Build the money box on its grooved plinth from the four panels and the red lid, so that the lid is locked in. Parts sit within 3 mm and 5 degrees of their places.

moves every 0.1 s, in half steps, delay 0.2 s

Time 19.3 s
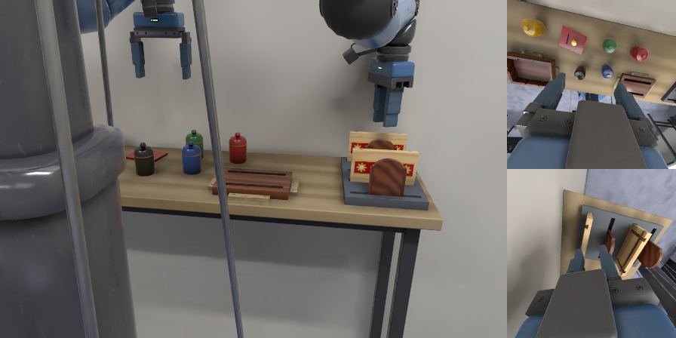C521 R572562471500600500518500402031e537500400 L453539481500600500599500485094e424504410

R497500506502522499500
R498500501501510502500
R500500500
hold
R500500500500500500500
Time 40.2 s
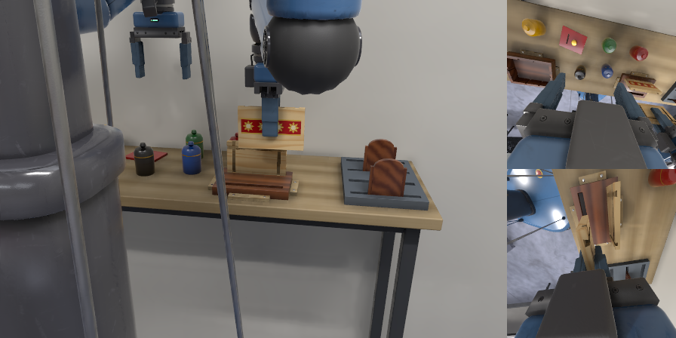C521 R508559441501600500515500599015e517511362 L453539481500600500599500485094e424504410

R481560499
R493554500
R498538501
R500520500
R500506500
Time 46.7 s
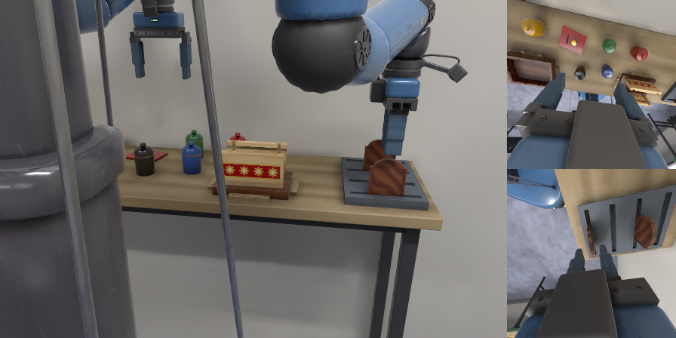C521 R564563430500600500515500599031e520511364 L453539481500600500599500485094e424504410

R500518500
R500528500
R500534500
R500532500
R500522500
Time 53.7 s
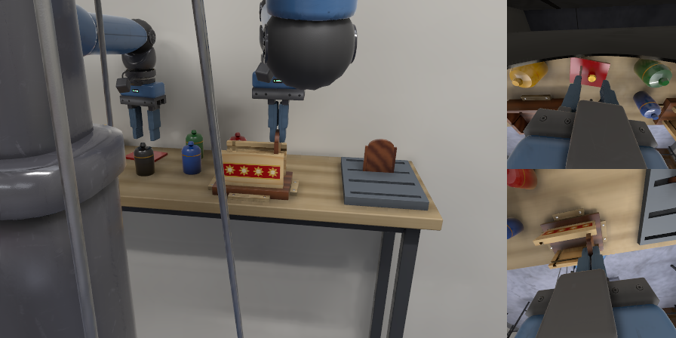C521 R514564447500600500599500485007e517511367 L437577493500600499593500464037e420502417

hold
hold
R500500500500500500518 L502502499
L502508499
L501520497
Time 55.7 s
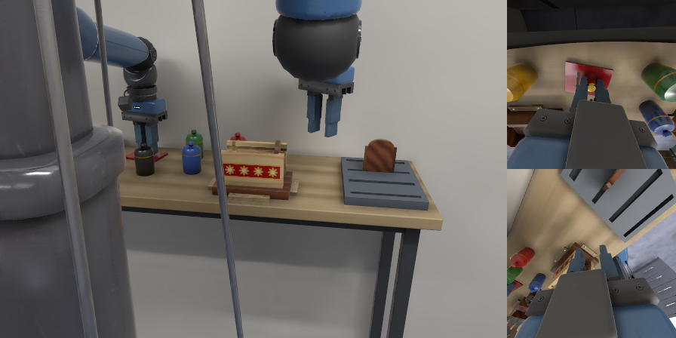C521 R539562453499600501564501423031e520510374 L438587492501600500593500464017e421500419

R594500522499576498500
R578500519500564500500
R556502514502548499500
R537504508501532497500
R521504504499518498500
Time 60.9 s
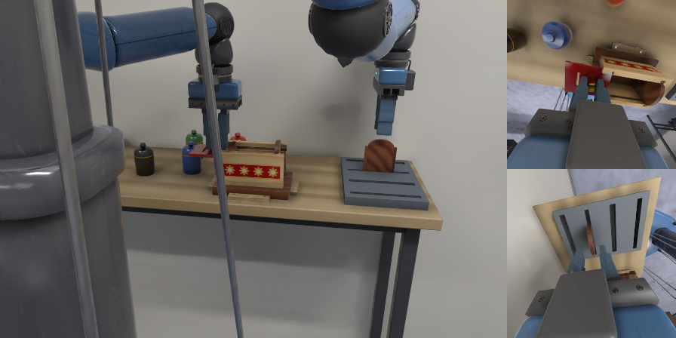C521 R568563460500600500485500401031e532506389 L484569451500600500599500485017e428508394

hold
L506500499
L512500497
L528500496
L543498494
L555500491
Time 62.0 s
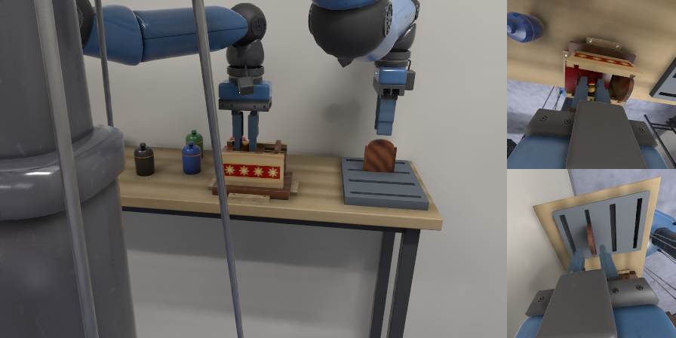C521 R568563460500600500485500401031e532506389 L500569448500600500599500485017e438505398

hold
hold
hold
hold
R500502500 L502500499500500500512
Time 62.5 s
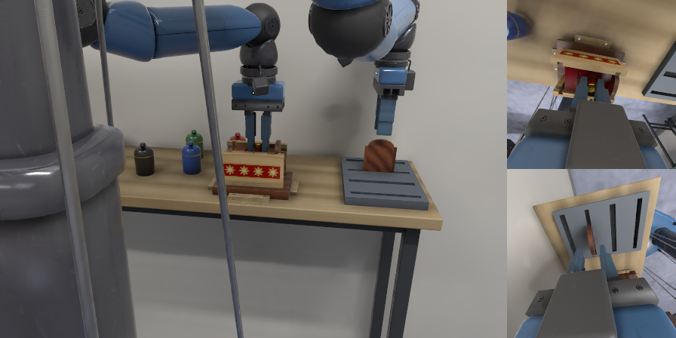C521 R568563460500600500485500401031e532506389 L504569448500600500599500485017e441503399

R500508500
R499518498 L500498500
R499528498
R499532498
R500532500
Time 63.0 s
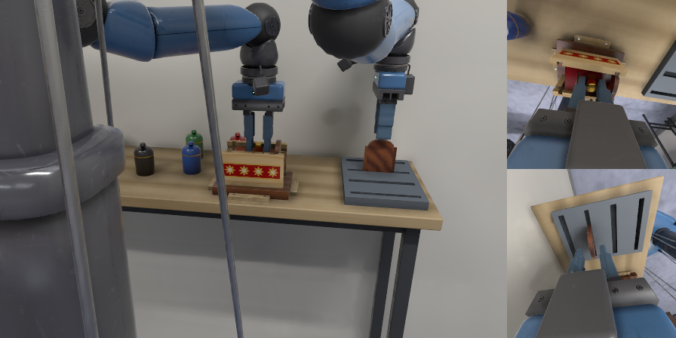C521 R568566460500600500485500401031e532506389 L504569448500600500599500485029e441503399

R500522500 L499492498
R500510500502500499469 L499482498
L493464500
L481450499
L453456502
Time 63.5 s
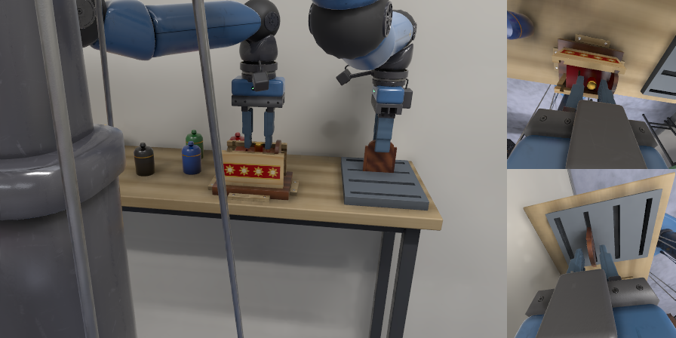C521 R568572460500600500485500401031e532506389 L504567448500600500599500485029e441503399

L426470504
L402486506
L386496506
L380502505
R500500500 L380502505
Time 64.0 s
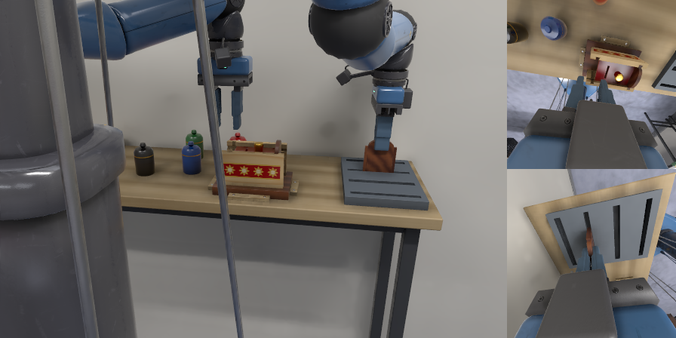C521 R568572460500600500485500401007e532506389 L486558448500600500599500485029e430508394

L386500506
L392500505
L404502505
L417502504
L440500505
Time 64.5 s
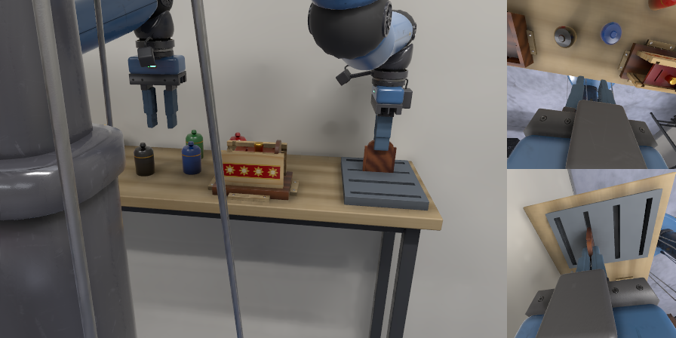C521 R568572460500600500485500401007e532506389 L455558449501600500599499485029e415511383

L460500502
L478500501
L489500502
hold
hold
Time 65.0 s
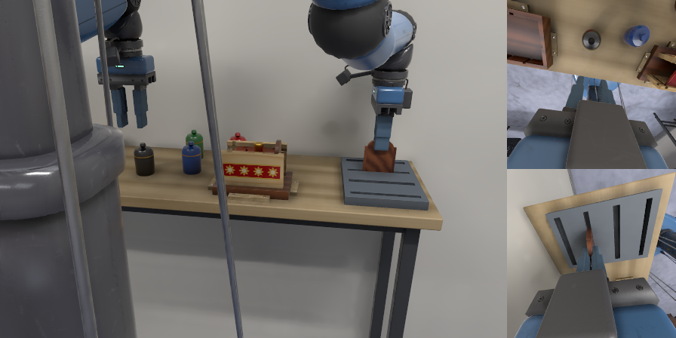C521 R568572460500600500485500401007e532506389 L443558450500600500599500485029e412511377

hold
R500492500
R500482500
R499456498
R499428498 L499500498
R495410499498496501500
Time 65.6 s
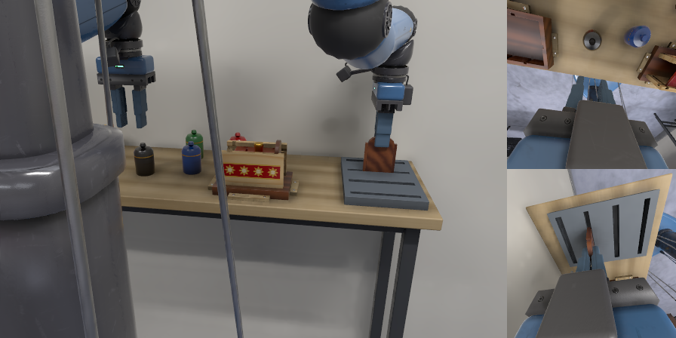C521 R568569460500600500485500401007e532506389 L442558450500600500599500485029e412511377

R485408497498490501500
R459426496500476500500
R430452492500460500500
R402478487498444501500
R384492487498434501500
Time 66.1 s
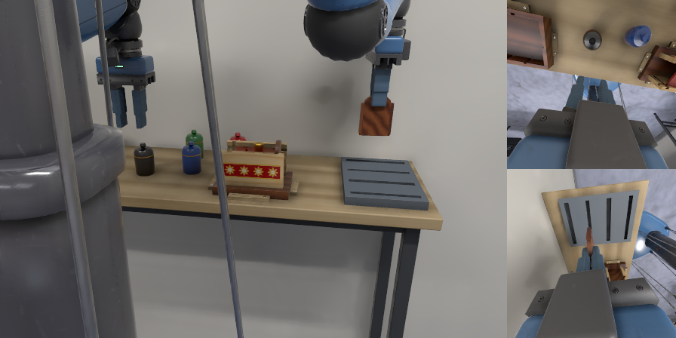C521 R562548459500600501498501400007e531506388 L442558450500600500599500485029e411511377

R376500486500430500500
R375502484500428500500
R377502483498428501500
R378500485499428503500
R379500487499428503500
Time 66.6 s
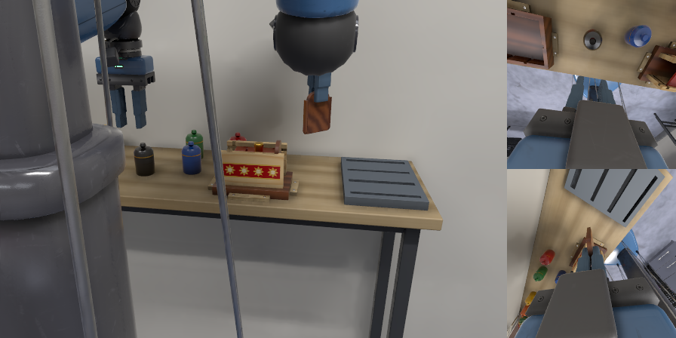C521 R530546455501600500558500418007e521509379 L442558450500600500599500485029e411511377

R382502488501432502500
R395502489501440502500
R411504489500448500500
R433510492498460501500
R454516497499474503500
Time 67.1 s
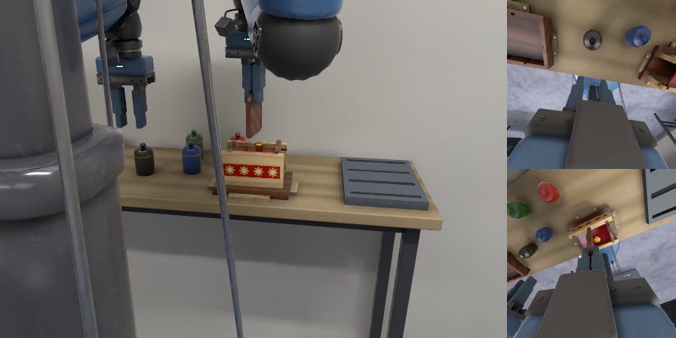C521 R500546451500600501594500467007e515510376 L442558450500600500599500485029e411511377

R474514499501486502500
R490510499500492500500
R497504499
hold
hold
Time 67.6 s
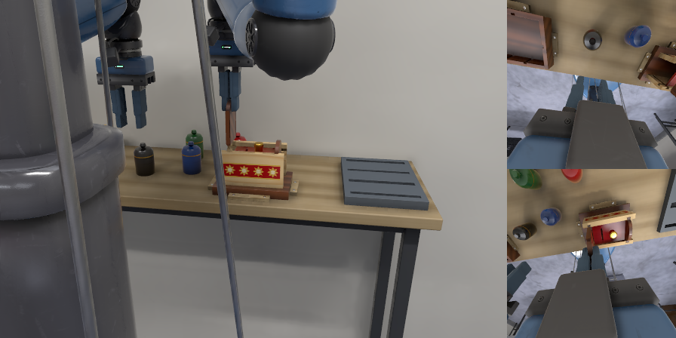C521 R491549450500600500599500486007e513510376 L442558450500600500599500485029e411511377

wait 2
R500500500
R500502500
R500506500
R500508500501502502500
R500510500
R499510498
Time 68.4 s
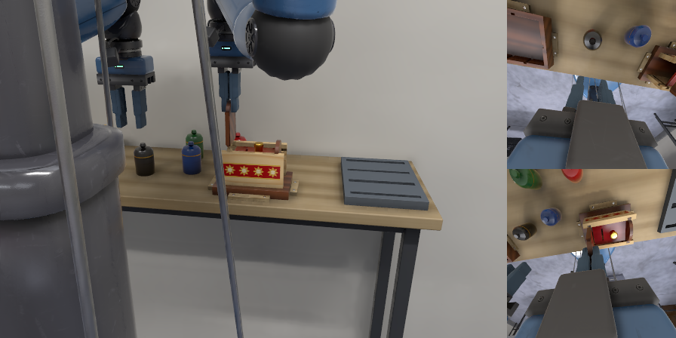C521 R491550450500600500599500485007e513510376 L442558450500600500599500485029e411511377

R499510498
R500510500
R500512500
R500512500
R500510500
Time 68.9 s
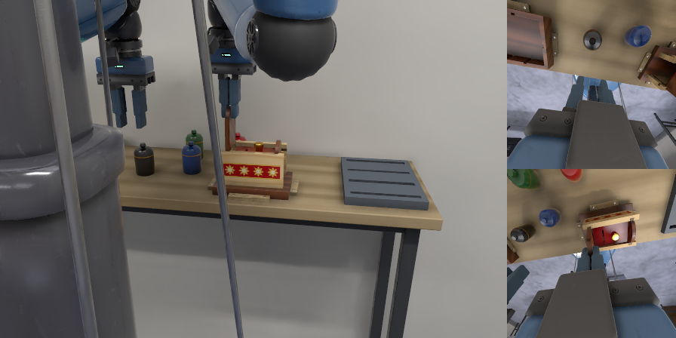C521 R491553450499600500599501484007e513510375 L442558450500600500599500485029e411511377

R500510500
R500508500
R499506498
R499504498
hold
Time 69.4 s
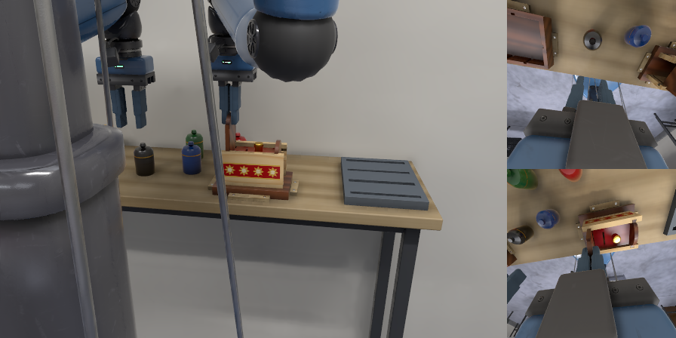C521 R491556450499600500599501485007e513510374 L442558450500600500599500485029e411511377

hold
R500504500
R500510500
R502526499
R502538499
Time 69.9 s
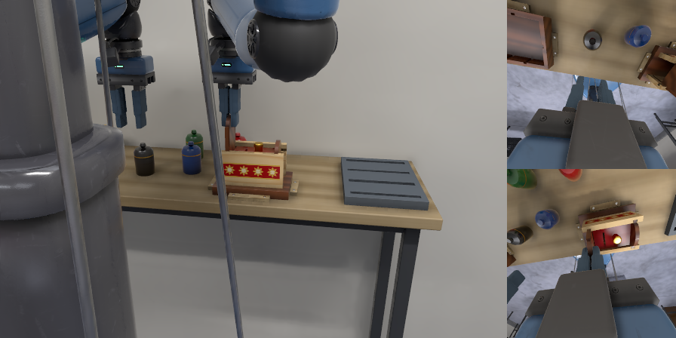C521 R491557450499600500599501485007e513510374 L442558450500600500599500485029e411511377

R500544500
R500542500
R500528500
R500514500
R500506500
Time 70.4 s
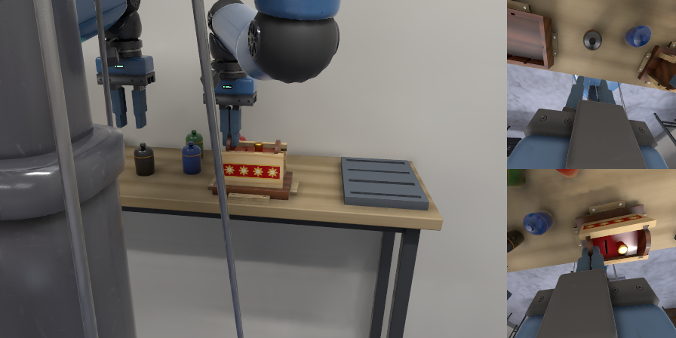C521 R491567450499600500599501485007e514510373 L442558450500600500599500485029e411511377

hold
hold
R500500500500500500518
hold
hold
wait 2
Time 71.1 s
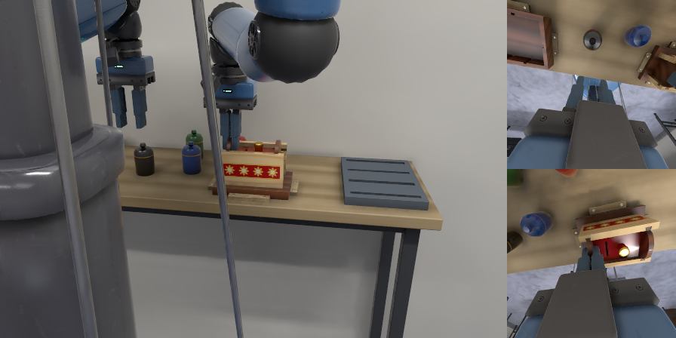C521 R491569450499600500599501485008e514510373 L442558450500600500599500485029e411511377

hold
hold
hold
hold
hold
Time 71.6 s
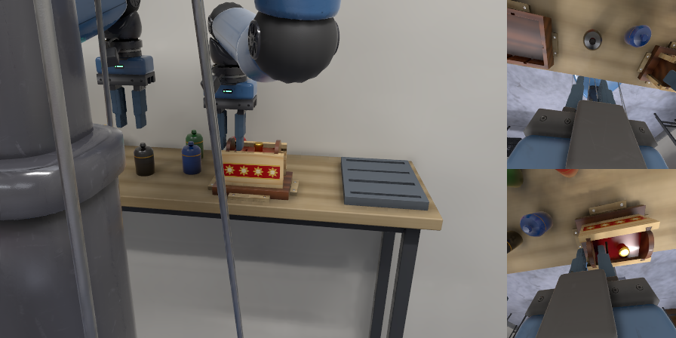C521 R491569450499600500599501485025e514510373 L442558450500600500599500485029e411511377

R500496500
R500488500
R501470495500500500540
R506448487500500500540
R512434472500500500540
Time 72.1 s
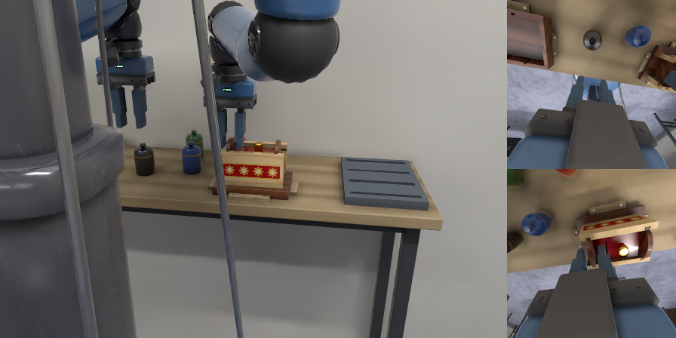C521 R491568450499600500599501485025e514510373 L442558450500600500599500485029e411511377

R520436454499500498540
R523452448499500498540
R521472453500500500540
R515490466498500501532
R508498482
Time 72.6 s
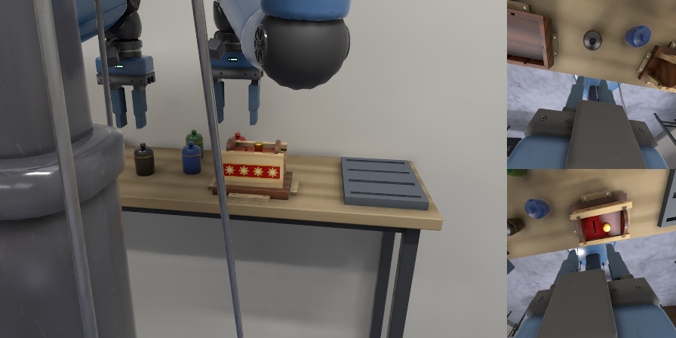C521 R495553442500600501599500485062e516511366 L442558450500600500599500485029e411511377

R503500494
R502500499
hold
hold
hold
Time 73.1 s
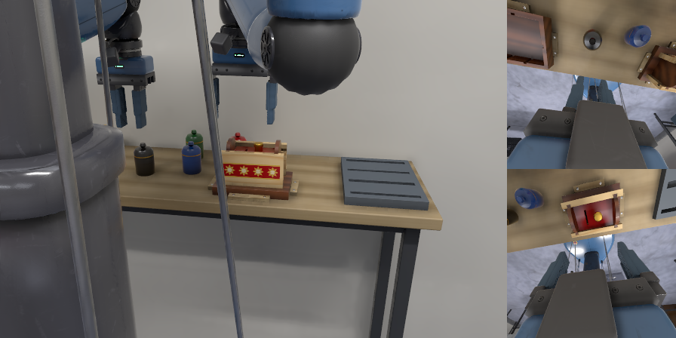C521 R497551437499600500599501485094e517511362 L442558450500600500599500485029e411511377

hold
hold
hold
hold
hold
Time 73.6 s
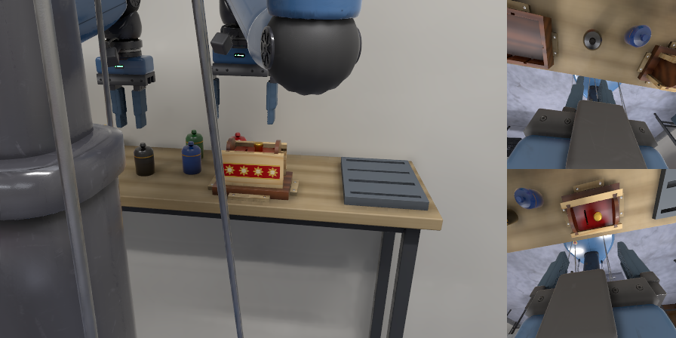C521 R497551437499600500599501485094e517511362 L442558450500600500599500485029e411511377

hold
hold
hold
hold
hold
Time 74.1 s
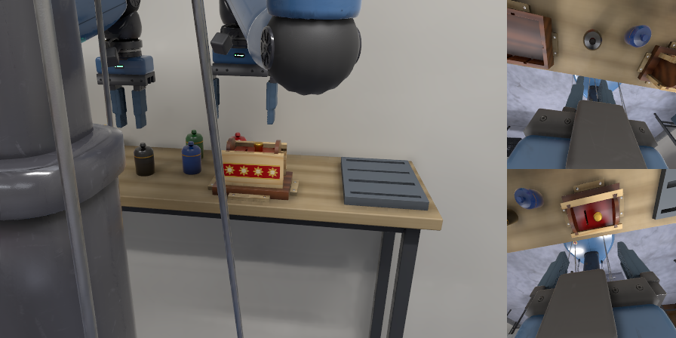C521 R497551437499600500599501485094e517511362 L442558450500600500599500485029e411511377

done
